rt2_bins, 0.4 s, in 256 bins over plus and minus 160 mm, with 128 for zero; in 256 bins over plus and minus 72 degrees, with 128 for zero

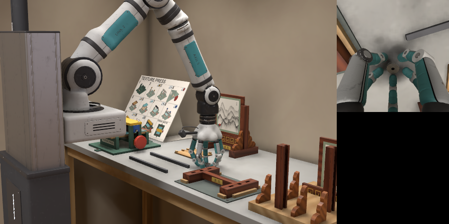R 519 -62 20, 0 0 -100, 93 37 0, 44, tips 0 -30 147, 28 -9 146, 18 24 147, -17 24 146, -28 -9 146. Base. Camera -514 -1349 494, 55 82 -17, 83 -56 0

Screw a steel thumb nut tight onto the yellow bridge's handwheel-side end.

0 128 128 128 128 128 128 209 128 133 128 124 129 128 125 124 128 131 124 128 132 129 128 128 128 128
